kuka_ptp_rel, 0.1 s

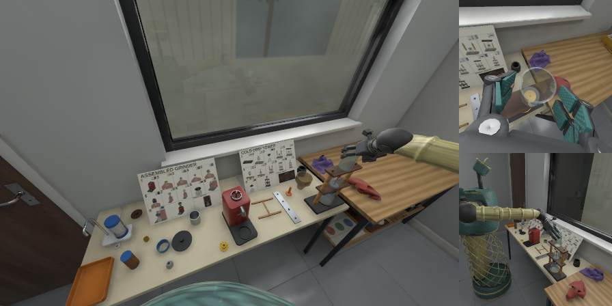R joints 117 61 60 106 67 52 57, 862 -379 393, 66 -1 -75, -2 -100 -1, 80. Torso joints 739. Base. Camera 133 24 842, 76 23 -60, 29 -96 0

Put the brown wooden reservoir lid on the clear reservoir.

PTP_REL {A1 1.10, A2 0.45, A3 0.21, A4 0.93, A5 0.66, A6 1.08, A7 -0.15}
